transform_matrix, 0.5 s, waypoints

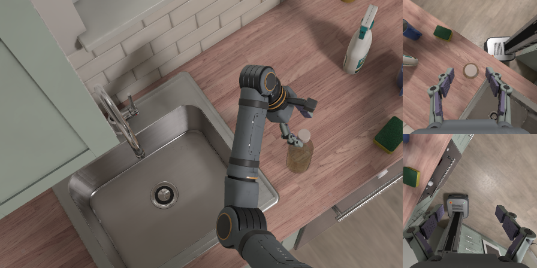R 642 -216 1206, 0 0 -100, 0 -100 0, 106. L 510 355 1178, -1 -50 -86, -100 3 0, 70. Camera -28 311 2549, 31 19 -93, 32 -94 -8
right matrix: 1.000 0.000 -0.002 0.642 0.000 -1.000 -0.001 -0.216 -0.002 0.001 -1.000 1.206; gripper: 0.106
left matrix: -0.024 -1.000 -0.014 0.510 -0.863 0.028 -0.505 0.355 0.505 0.000 -0.863 1.178; gripper: 0.070

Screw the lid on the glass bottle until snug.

right matrix: 1.000 0.000 -0.002 0.641 0.000 -1.000 -0.002 -0.215 -0.002 0.002 -1.000 1.206
left matrix: 0.169 -0.978 0.119 0.513 -0.802 -0.206 -0.560 0.395 0.573 0.000 -0.820 1.226
